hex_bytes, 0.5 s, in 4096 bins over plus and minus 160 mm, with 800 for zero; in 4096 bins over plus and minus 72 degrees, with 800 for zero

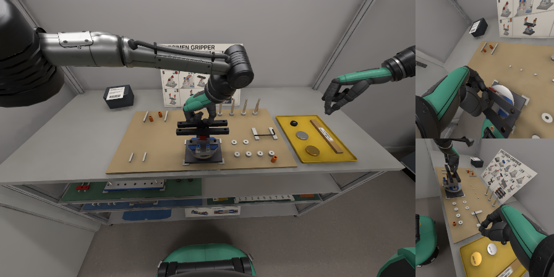R 375 256 350, -23 94 -25, -73 0 68, 0, tips 10 45 124, 21 48 124, 6 44 69, -10 41 61, -22 40 55. L -18 309 349, 4 100 -2, 88 -4 -47, 0, tips 17 -36 106, 18 -57 108, 7 -43 74, -10 -40 66, -21 -39 60. Base. Head -3 40. Camera 460, 0 74 67, 100 -1 0

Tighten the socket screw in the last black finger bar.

800800800800800800FEE8008008008008008008008008008008008008008008008067F6800800800800FFF80A7F87E98118397E18017FB7F08018077F08008037E8800800800800800
